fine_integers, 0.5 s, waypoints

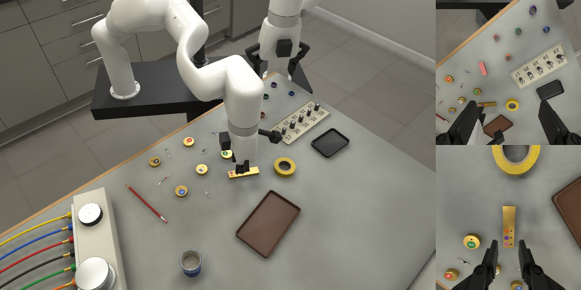R 615 60 67, 0 0 -100, 100 10 0, 33. L 426 180 224, 0 0 -100, 0 100 0, 89. Camera 1107 -63 757, -63 8 -77, 12 99 0
61504,6003,6685,-21108,-23235,-7,3285,42632,18000,22403,-1,31413,1,8900

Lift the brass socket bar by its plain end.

61598,6130,2851,-21224,-23220,-46,3285,42644,17989,22410,-4,31415,-1,8900
